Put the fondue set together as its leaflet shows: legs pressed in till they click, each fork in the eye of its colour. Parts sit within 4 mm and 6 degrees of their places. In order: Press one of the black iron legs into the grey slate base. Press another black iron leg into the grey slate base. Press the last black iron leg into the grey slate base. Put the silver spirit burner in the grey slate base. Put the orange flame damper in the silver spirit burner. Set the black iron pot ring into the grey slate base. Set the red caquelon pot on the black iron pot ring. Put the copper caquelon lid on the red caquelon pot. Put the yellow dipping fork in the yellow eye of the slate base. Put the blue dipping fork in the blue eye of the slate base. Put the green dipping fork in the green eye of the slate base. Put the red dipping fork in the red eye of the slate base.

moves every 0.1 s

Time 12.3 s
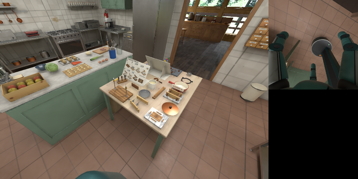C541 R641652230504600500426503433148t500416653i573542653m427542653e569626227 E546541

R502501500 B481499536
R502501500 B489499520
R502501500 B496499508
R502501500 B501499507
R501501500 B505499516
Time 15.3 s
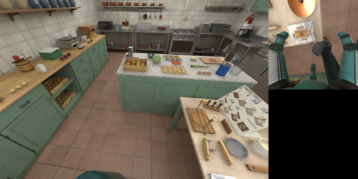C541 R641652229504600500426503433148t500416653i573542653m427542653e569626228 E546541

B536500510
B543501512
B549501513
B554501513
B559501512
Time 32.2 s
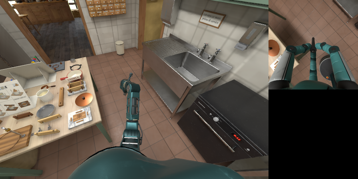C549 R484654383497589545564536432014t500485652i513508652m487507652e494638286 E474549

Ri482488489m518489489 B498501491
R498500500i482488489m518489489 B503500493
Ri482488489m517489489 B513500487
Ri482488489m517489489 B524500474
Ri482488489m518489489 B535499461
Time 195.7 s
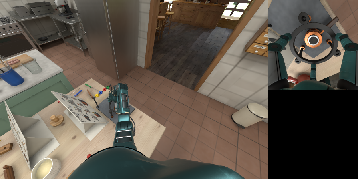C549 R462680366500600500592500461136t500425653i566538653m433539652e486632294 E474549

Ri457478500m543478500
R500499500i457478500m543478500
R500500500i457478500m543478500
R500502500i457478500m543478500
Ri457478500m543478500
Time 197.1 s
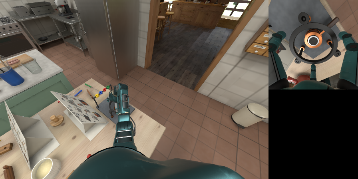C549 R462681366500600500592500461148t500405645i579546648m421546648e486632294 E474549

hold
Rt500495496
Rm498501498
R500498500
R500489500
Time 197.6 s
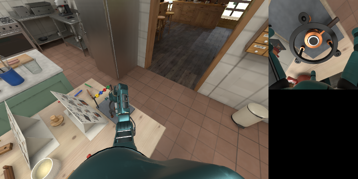C549 R462681366500600500592500461148t500392635i594554637m406554638e486632294 E474549

R500477499
R499466497503500501500
R497459493506500502500
R493459485510500504500
R490462479513499505500
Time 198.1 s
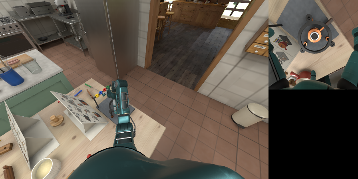C549 R460664363496600509592507462148t500392635i594554637m407554638e486634291 E474549

R488465475515499506500
R487467473515499506500
R486467472514499506500
R486467473513499505500
R488472478509499503500
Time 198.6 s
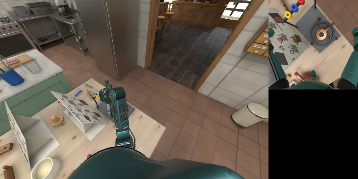C549 R454647351487593533591524467148t500392635i594554637m407554638e486642278 E474549

R491479483504500502500
R495489491
hold
hold
R500500501
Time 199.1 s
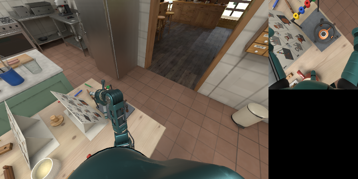C549 R451640346485591539591528469148t500392635i594554637m407554638e485643277 E474549

hold
hold
B498500505
B491500518
B483499537
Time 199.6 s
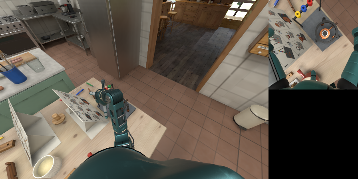C549 R451640345485591538591528469148t500392635i594554637m407554638e485643277 E474549

R499498497 B475499553
B470498561
R500498496501499500500 B469498562
B472499557
R501501502500500500500 B479499543
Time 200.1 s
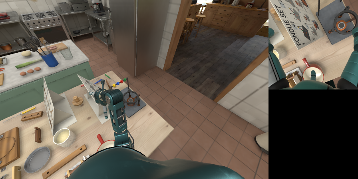C549 R450639346485591539591528470148t500392635i594554637m407554638e485643279 E474549

B488500526
R500502504 B493500512
R500502503 B487500508
B473499516
B458499526
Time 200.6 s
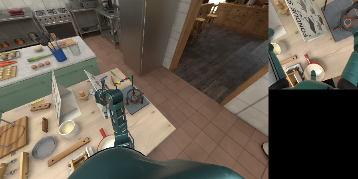C549 R451640345485591538591528469148t500392635i594554637m407554638e485642276 E474549

B447498532
B441498535
B441498536
B446498532
R499502504 B455499527
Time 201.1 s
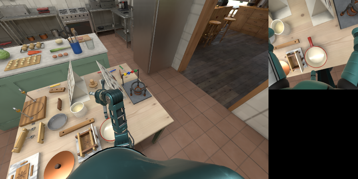C549 R451639346485591539591528470148t500392635i594554637m407554638e484643280 E474549

B468499519
R500501503 B484500510
R499501503
hold
hold
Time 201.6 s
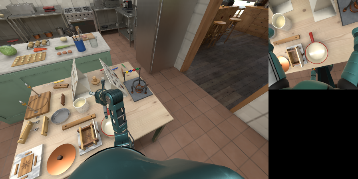C549 R451640345485591539591528469148t500392635i594554637m407554638e485643276 E474549

hold
hold
hold
hold
hold
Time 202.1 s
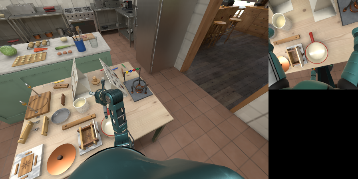C549 R451639346485591539591528469148t500392635i594554637m407554638e484643277 E474549

hold
hold
R502510490498500499500
R503521481495500498500
R503527477491500496500
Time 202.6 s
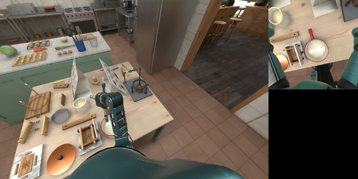C549 R451645341486593534591525468148t500392635i594554637m407554638e485644273 E474549

R503529477487500495500
R503530477484500494500
R503530478484499493500
R503532481485499493500
R502535484486500494500
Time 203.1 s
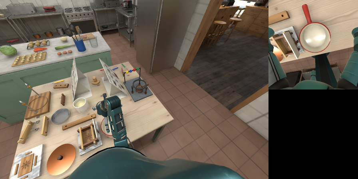C549 R453662329497600508593505465148t500392635i594554637m407554638e485646268 E474549

R501537489489500496500
R500535495494500498500
R501527498
R501517500
R500510500
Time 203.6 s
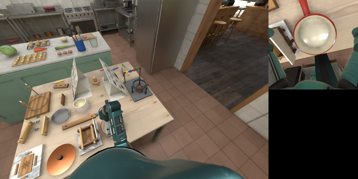C549 R454676326500600500593500464148t500392635i594554637m407554638e486648264 E474549

R500506500
R500503500
hold
hold
hold
R502489502500496500500
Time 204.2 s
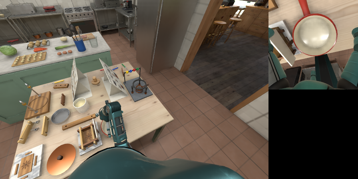C549 R454677326500600500594500465148t500392635i594554637m407554638e486648263 E474549

R504480503500493500500
R504487504500494500500
R503502502
R501510501500499500500
R500512500
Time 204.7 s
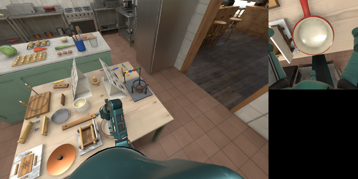C549 R455675328500600500596500472148t500392635i594554637m407554638e486647266 E474549

R500510500
R500506500
hold
R500501500
hold
hold
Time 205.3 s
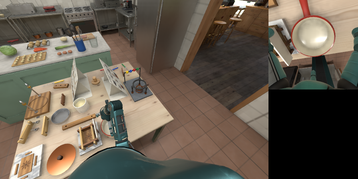C549 R455677328500600500596500472148t500392635i594554637m407554638e486647265 E474549

hold
R500515499500502500500
R500531499500504500500
R500535499
R500531500500502500500
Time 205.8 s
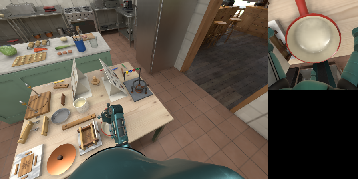C549 R455689327500600500595500468148t500392635i594554637m407554638e487649261 E474549

R500526500
R500521500
R500511500
R500503500
hold
R500500500t500504504i497498502m503498502
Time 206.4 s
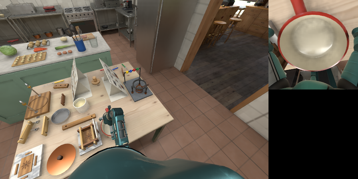C549 R455696327500600500595500467148t500392635i594554637m407554638e488649259 E474549

Rt500506505i495497503m505497503
Rt500506505i495497503m505497503
Rt500505504i495497503m504497503
Rt500504503i496498503m504498503
Rt500504503i496498503m505497504
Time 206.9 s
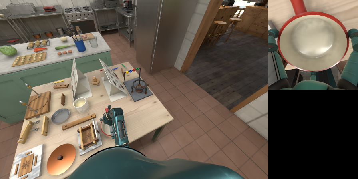C549 R455696327500600500595500467148t500400642i587550642m413550642e488649259 E474549

Rt500504503i496497504m505497504
Ri499500500
Rt500504503m500500499
Rt500503501i492496504m506496503
Rt500513505i478487510m520488509
Rt500523507i465480512m534480511
Rt500525508i462478512m538478511
hold
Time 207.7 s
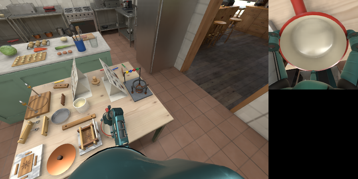C549 R455696328500600500595500467148t500407646i583548644m418547645e488649259 E474549

hold
R500495500
R500489500
R500483500
R501477503501500500500
R507468508503498498500
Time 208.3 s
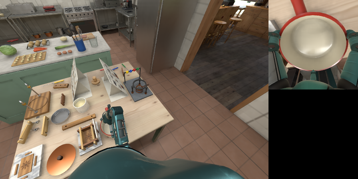C549 R456691327501600499595499468148t500407646i583548644m418547645e488649259 E474549

R515464517506495495500
R522472525509492492500
R526484530510490490500
R526491531510488490500
R525493530510488489500
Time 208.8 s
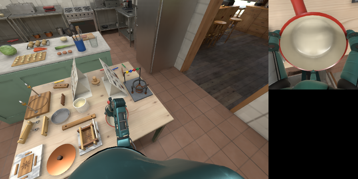C549 R467680340513598514598489482148t500407646i583548645m418547645e487646268 E474549

R522494527510488489500
R520493527510488489500
R518492526509487488500
R517491525509487488500i464480511
R516492523508487488500
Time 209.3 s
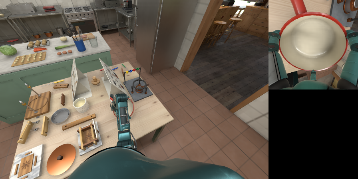C549 R478678355528590534595470502148t500406646i583548645m418547645e487644275 E474549

R515491522508486488500
R514490521507486488500
R514489521507486489500
R513489521506486489500i464481510m538478510
R512489520505486488500i464481510
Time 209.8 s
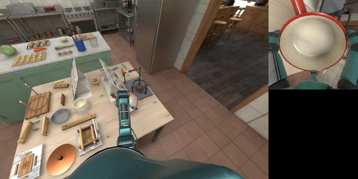C549 R486674368535579551584449521148t500406646i583548645m418547645e488641280 E474549

R511489519505486488500i464481510
R511490517504486488500i464481510
R511489517503485488500i464481510
R511489516503485488500t499524507i464481510
R510489515502485489500t499524507i464481510
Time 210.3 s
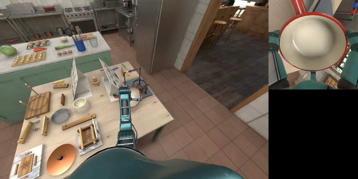C549 R492670379535568565562431538148t500406646i583548645m418547645e488638285 E474549

R509490514501485489500t499524507i464481510
R508490513501485488500i464481510m538477510
R507491511501486489500t499524508i464481511
R504493506501491494500t499524508i464481511
R502495501501497498500t499524508i465481511
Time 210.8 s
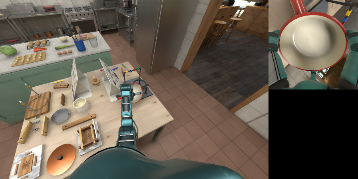C549 R496667386530562573537422551148t500406645i583548645m418547645e489636289 E474549

R500497498t499524508i465481511
Rt499524508i465481511
Ri465481510m538477510
Rt499524508i465481511
Rt499524508i465481511
R500496497t499524508i465481511m538477511
Rt499524508i465481511m538477511
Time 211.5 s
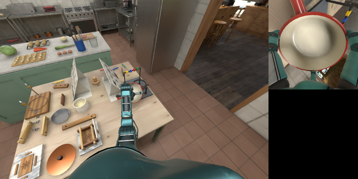C549 R496666385530562573537422551148t500406645i583548645m418547645e489636289 E474549

Ri465481510m538477510
R499497499i465481510m538477510
Ri465481510m538477510
R501496501501497498500t499524507i465481510m538477510
R505494505500491493500t499524507i465481510m538477510
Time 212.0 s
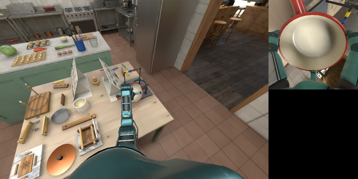C549 R497666386529561573533422552148t500406645i583548645m418547645e489636289 E474549

R508492508499486490500t499524508i465481511m538477511
R508491509498485489500t499524508i465481510m538477510
R508492507497485489500t499524508i465481510m538477510
R508493505497485490500t499524508i465481510m538477510
R508494504496485490500t499524508i465481510m537476510
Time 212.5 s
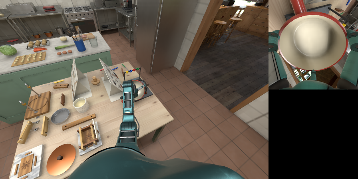C549 R501664391520561576501422562148t500406645i583548645m419547645e491633293 E474549

R507494503496485490500t499524508i465482510m537476510
R507495502495486490500t499524508i465482510m537476510
R508495501494486491500t499524508i465482510m537476510
R509495499493486491500t499524508i465481511m537476510
R509495498493486491500t499525508i465481511m537476510
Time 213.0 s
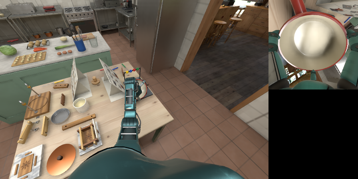C549 R505663392510568572470433568148t500406645i583548645m419547645e493629298 E474549

R509495497493486491500t499525508i466482510m537476510
R509496495492486492500t499524508i466481510m537476510
R510496493491486492500t499524508i465481511m537476510
R511496492490486493500t499525508i466481511m537476510
R511495491490487493500t499524508i466481511m537476510
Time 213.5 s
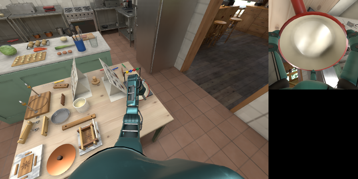C549 R510663389503579561443451566148t500406645i583548645m419547645e495626301 E474549

R511494490490487493500t499524508i465481511m537476510
R512496488489487493500t499524508i465481511m537476510
R513494487488487494500t499524508i465481511m537476510
R513493486488487495500t499524508i465481511m537476510
R513493485487488495500t499524508i465481511m537476510
